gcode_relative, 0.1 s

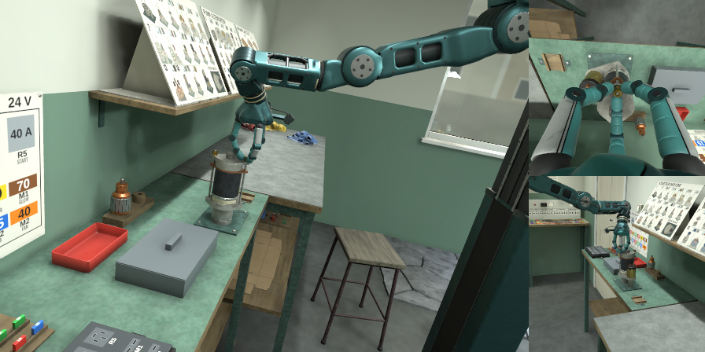R 612 54 214, 0 0 -100, 44 90 0, 14, tips 0 -14 153, 14 8 153, -13 8 153. Base. Camera 438 954 462, 12 -94 -31, -97 -19 18

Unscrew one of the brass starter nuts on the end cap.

G91 G1 X0.0 Y0.0 Z0.0 A0.0 B0.0 C0.0 S0.0
M100 (index) 0.8 1.1 0.1
